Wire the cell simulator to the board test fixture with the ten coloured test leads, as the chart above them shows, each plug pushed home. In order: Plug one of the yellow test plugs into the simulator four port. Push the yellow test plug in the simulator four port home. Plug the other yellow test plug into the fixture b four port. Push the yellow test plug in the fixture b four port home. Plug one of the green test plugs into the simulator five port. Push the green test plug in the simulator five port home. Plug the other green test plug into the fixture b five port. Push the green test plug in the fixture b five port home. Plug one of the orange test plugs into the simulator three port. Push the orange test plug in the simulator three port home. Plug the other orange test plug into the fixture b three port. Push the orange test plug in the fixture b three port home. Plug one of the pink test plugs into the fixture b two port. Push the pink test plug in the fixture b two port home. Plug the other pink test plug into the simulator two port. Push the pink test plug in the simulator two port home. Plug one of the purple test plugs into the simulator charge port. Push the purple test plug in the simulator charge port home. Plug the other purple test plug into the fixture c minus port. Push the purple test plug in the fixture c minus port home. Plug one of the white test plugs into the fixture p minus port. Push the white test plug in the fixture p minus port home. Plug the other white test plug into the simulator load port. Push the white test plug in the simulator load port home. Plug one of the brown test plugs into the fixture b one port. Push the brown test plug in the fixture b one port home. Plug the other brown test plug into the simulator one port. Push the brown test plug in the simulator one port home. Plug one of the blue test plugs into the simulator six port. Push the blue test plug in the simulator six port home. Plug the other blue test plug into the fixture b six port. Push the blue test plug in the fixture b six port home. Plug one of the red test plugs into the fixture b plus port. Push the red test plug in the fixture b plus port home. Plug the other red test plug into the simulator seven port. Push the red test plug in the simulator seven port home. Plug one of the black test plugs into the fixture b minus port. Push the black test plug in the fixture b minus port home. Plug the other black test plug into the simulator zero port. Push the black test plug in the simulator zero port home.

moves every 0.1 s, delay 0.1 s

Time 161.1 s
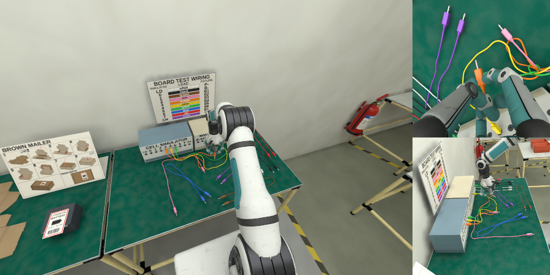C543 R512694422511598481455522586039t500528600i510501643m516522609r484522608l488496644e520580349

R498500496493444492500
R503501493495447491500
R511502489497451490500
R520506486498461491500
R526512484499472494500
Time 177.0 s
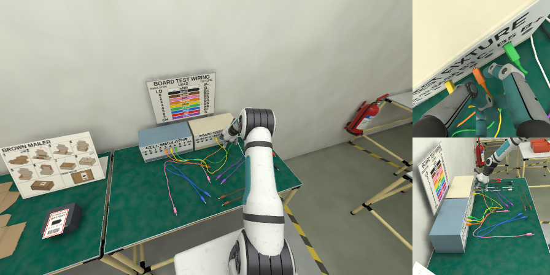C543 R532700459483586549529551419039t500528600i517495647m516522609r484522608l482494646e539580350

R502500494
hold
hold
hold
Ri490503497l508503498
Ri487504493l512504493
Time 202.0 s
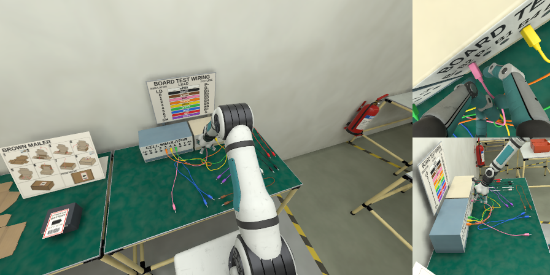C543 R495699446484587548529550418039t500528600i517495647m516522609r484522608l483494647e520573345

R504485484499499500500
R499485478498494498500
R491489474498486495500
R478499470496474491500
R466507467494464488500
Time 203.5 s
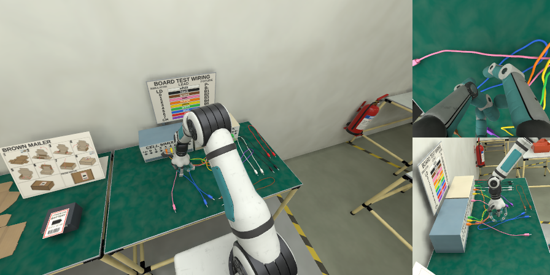C543 R459703390488598486578518560039t500528600i517495647m516522609r484522608l483494647e501569335

R488498455488451503500
R491496457487452504500
R493495459486455505500
R495495462485458505500
R498501469488467504500
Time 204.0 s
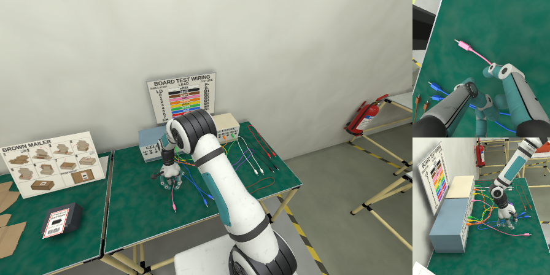C543 R453702363510591460494541591039t500528600i517495647m516522609r484522608l483494647e489573331

R501508477491478503500
R503514485495489502500
R503517491498496501500
R502512495
R502506497
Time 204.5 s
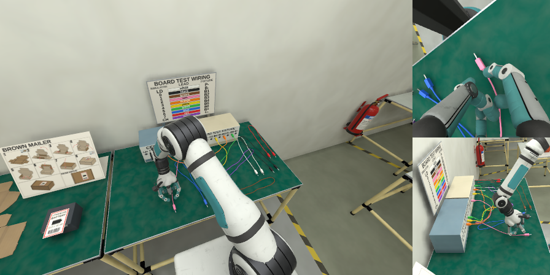C543 R453708354520587454466550580039t500528600i517495647m516522609r484522608l483494647e485577331

R502502499
R501500499500500500500
hold
hold
R502500498
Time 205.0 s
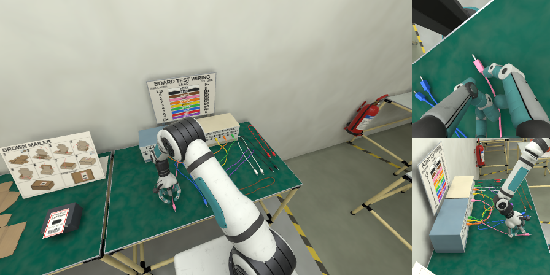C543 R453709353520587454466550580039t500528600i517495647m516522609r484522608l483494647e485578331

R503503496
R504508493
R504512491
R504514492
R503514495500499500500
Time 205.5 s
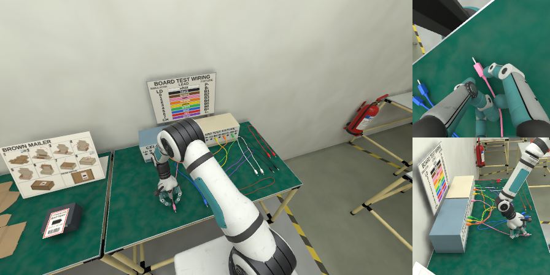C543 R455714350520587454467550580039t500528600i517495647m516522609r484522608l483494647e484580332

R502510498
R501505500
hold
hold
Ri500499500
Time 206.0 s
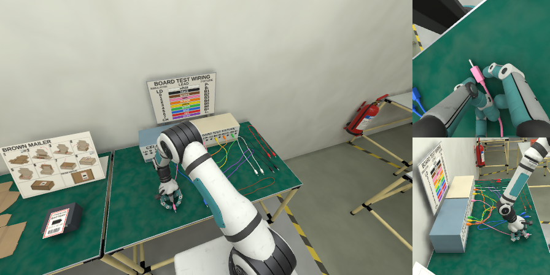C543 R455718350520587454466550580039t500528600i517494647m516522609r484522608l483494647e483582332

hold
hold
R501499499
Ri500501500
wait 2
Ri491503497l509503497
Ri487504493l513504493
Ri487504493l513504493
Ri488504492l512504492
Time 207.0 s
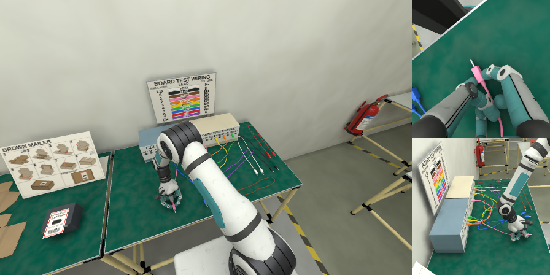C543 R455718350520587454466550580039t500528600i512496645m516522609r484522608l488496645e483582332

Ri487502492l513503492
hold
Rl512501493
hold
hold
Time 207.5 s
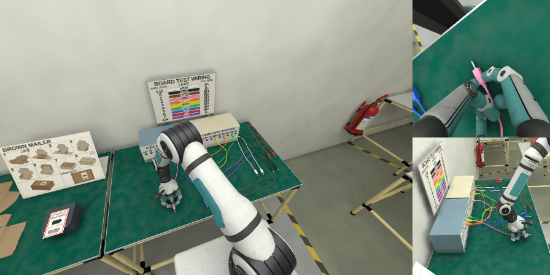C543 R455718350520587454466550580039t500528600i512498644m516522609r484522608l489498644e483582332

R501495499
R501490499
R501477500
R500464501502497501500
R498457505503489502500
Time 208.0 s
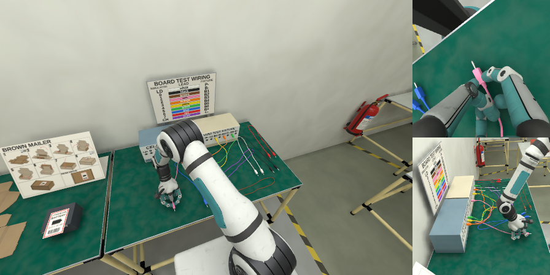C543 R455711350520587455465550580039t500528600i512498644m516522609r484522608l489498644e485575329

R495458510504480502500
R491470517505469503500
R488483522505460505500
R488492524504455505500
R489496525503453505500
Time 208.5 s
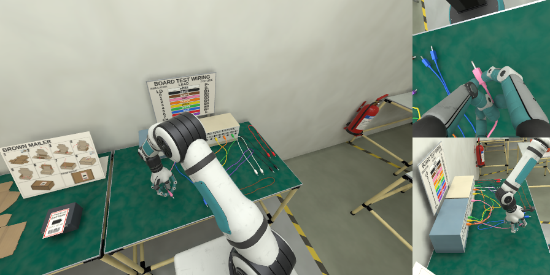C543 R450695359532592477425540553039t500528600i512498644m516522609r484522608l489498644e484568321

R490499525502452504500
R490499525501452503500
R490499525501452501500
R491499525501453500500
R492499525500453500500
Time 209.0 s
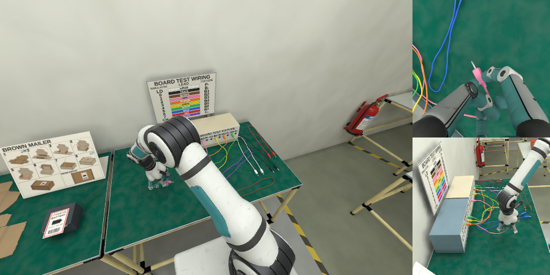C543 R444695374533594510410535473039t500528600i511499644m516522609r484522608l489498644e481568319

R492499525501452500500
R493499526503452499500
R494499526504452498500
R494499527505453498500
R494500528506453499500
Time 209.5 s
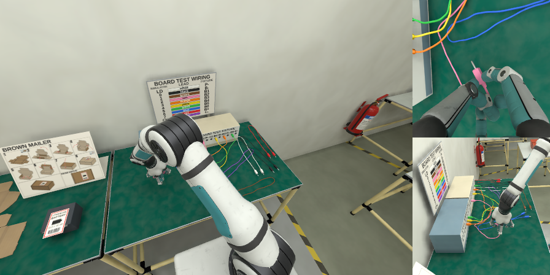C543 R439695388517593534458538417039t500528600i511499644m516522609r484522608l489498644e483566318

R494502530507455500500
R494503532506460501500
R493505533505472501500
R493506533505483502500
R493506527503491502500
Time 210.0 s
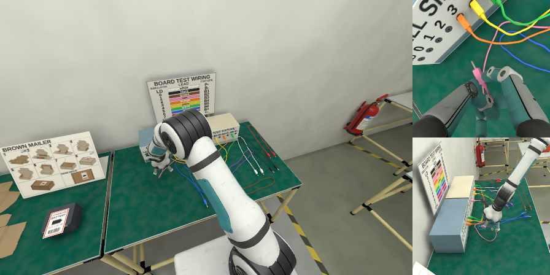C543 R433697407486588546528548417039t500528600i511498644m516522609r484522608l489498644e488569326

R495505521
R497503513
R499500507
R501499502
hold
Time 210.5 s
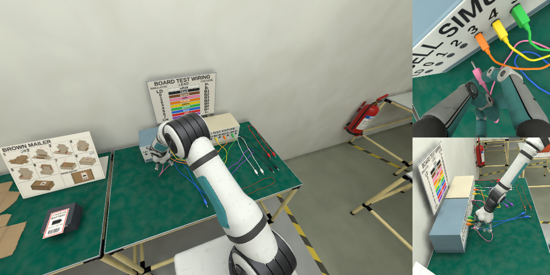C543 R430699415483587546531549419039t500528600i511498644m516522609r484522608l489498644e488573330

hold
hold
R501498501501500501500
R500498502502500501500
R499498506502500501500
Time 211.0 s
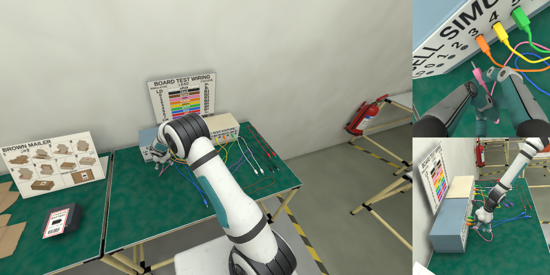C543 R430699416482586548531551420039t500528600i511498644m516522609r484522608l489498644e488573330

R498499510502500501500
R497499514
R496499515
R496498515
R497498512
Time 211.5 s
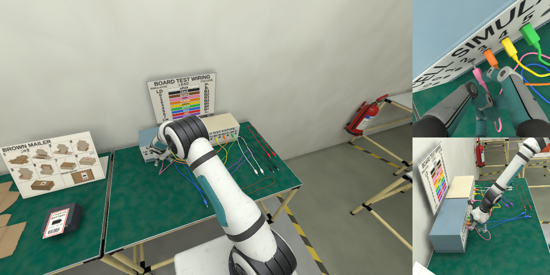C543 R428699423481585549530552420039t500528600i511499644m516522609r484522608l489498644e487577332

R498497508
R499497506
R500500503
R501500502
R501500500
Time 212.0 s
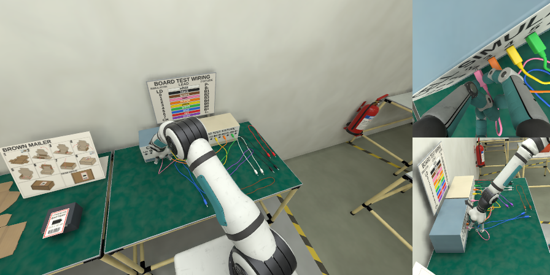C543 R427699426482585549530552420039t500528600i511502643m516522609r484522608l488501643e487579334

R502499499
hold
hold
Ri506498500l494498500
hold
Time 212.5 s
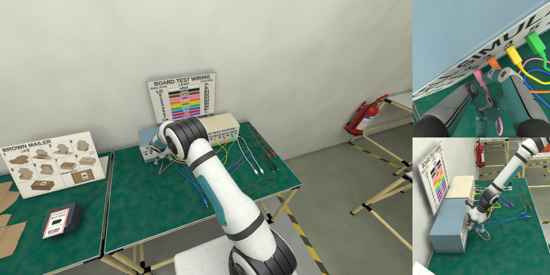C543 R427699426481585549530552420039t500528600i511501643m516522609r484522608l488501643e487579334

Ri506498500l494498500
Ri506498500l494498500
R502499498i506498500l494498500
Ri506499499l496499499
Ri507500499
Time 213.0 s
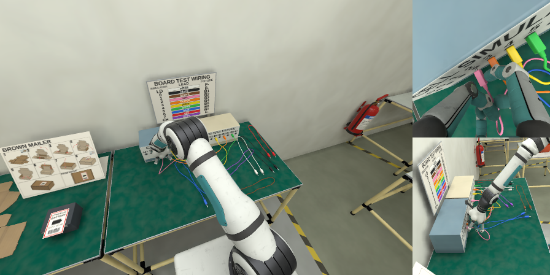C543 R427699425481585549530553421039t500528600i518498641m516522609r484522608l479498642e487579334

Ri507501500
Ri509501502
Ri509501504
Ri506501504
Ri503502503
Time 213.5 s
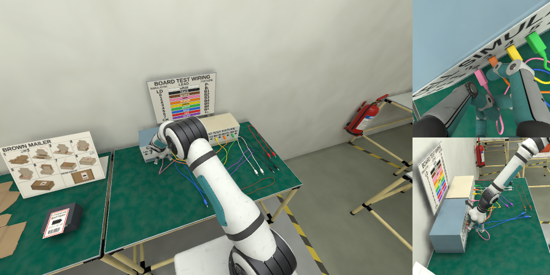C543 R427699425481585549530553421039t500528600i522498640m516522609r484522608l478498642e487579334

R502500499500501500500i500502502
R503501496499501500500i499502502
R504503493498501499500i499501502
R504503491498502499500i501501502
R504502491i505501502
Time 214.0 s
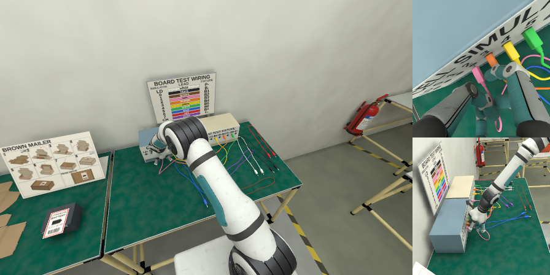C543 R428699424483586548530551419039t500528600i518499642m516522609r484522608l478498642e487579333

R502500495499501500500i504498502l501499501
Ri503496502
R501499499i501495502
Ri501494501
Ri494496501l507499500
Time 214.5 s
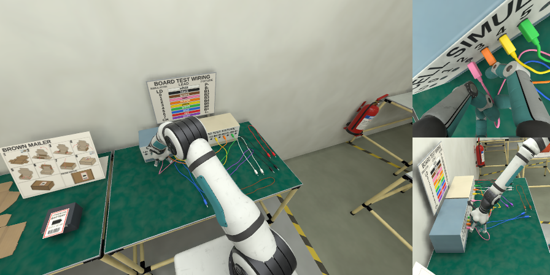C543 R428700422484587547528550418039t500528600i521495644m516522609r484522608l479497643e486578333

Ri493500500
Ri493502499l508500499
Ri490505496l509502498
Ri490505495l509502497
Ri490504495l509502496
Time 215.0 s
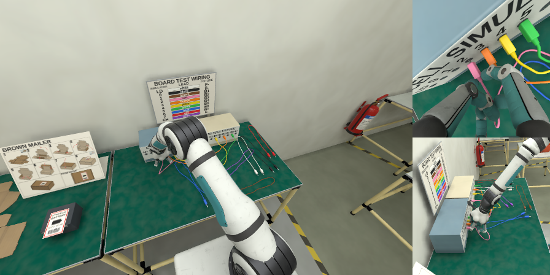C543 R428700422484587547529550418039t500528600i510497642m516522609r484522608l490497642e486578333

Ri489503493l510502495
Ri488503492l511502494
hold
hold
R501498501l510501494
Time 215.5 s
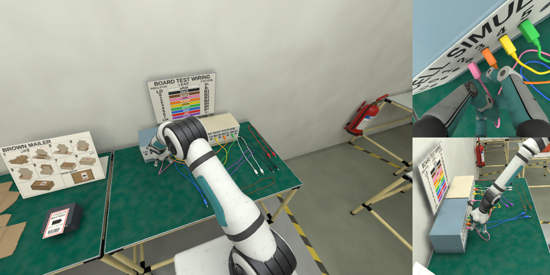C543 R428700422484587547529550418039t500528600i510498642m516522609r484522608l490498642e486578333

R500498504
R498498507
R497498510
R497497510
R498496510
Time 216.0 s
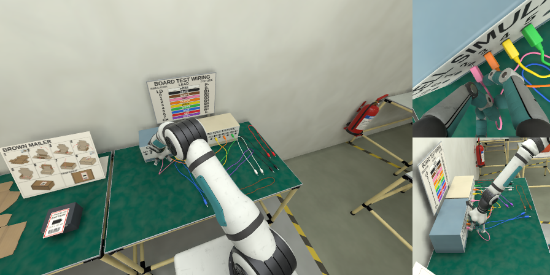C543 R427700425485587547529549418039t500528600i510505641m516522609r484522608l490505641e486580334

R498496510i488494494l510493496
R498496509i489493495l510491497
R498495508l509490497
R499496506
R498496506
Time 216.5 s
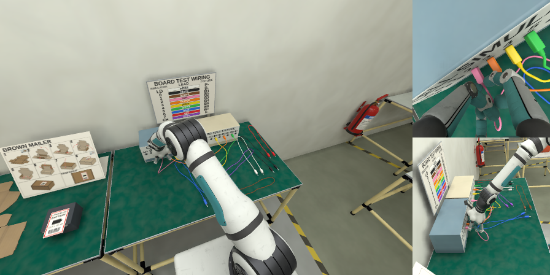C543 R427699426485587546529549418039t500528600i510506640m516522609r484522608l489506640e486581335

R498498507
R498499506
R499500505
R500500502
R501499498
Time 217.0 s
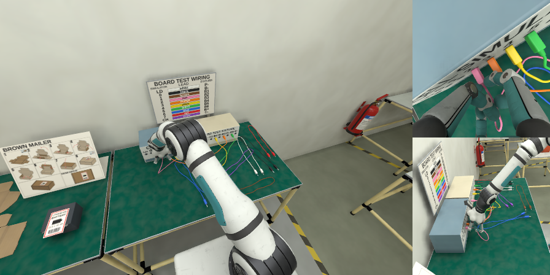C543 R426700427485587547529549418039t500528600i510506640m516522609r484522608l489506640e486582335

R502499495
R503498494
hold
R501497498
hold
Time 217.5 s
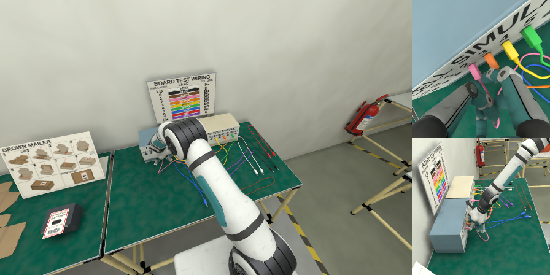C543 R428700424484587547529550418039t500528600i510499642m516522609r484522608l489499642e486579333

hold
Ri506498500l494498500
R501498499
Rl494498500
Ri506498500l494498500
